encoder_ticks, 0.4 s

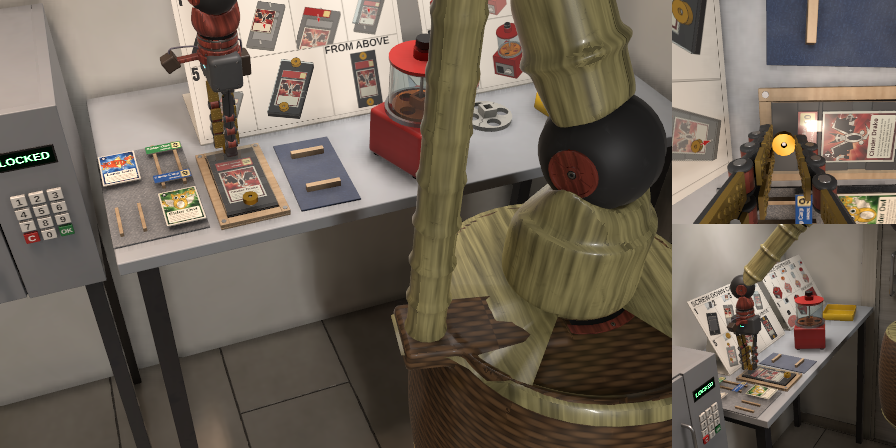R joints -40 28 31 77 1 43 116, 519 414 46, -1 1 -100, -97 -23 0, 22. Torso joints 244. Camera -567 368 775, 75 -10 -65, -13 -99 0
1595,2372,2399,2929,2060,2535,3362,22,244

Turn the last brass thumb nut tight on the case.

1594,2371,2399,2929,2058,2535,3365,45,244
